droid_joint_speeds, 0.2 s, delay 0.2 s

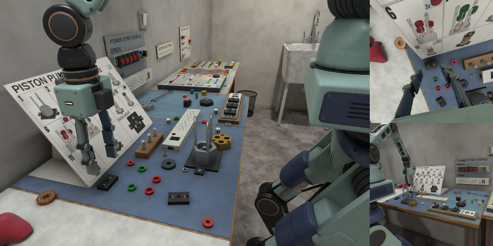R joints -28 52 2 87 -3 42 26, 514 280 79, 0 0 -100, 10 -99 0, 57. Torso joints 362. Base. Camera 158 589 368, 37 -82 -44, -92 -40 -3

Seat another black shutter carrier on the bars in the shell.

[0.00, 0.01, 0.00, -0.01, 0.00, 0.00, 0.00, 0.58, 0.000, 0.000, 0.000, 0.00]
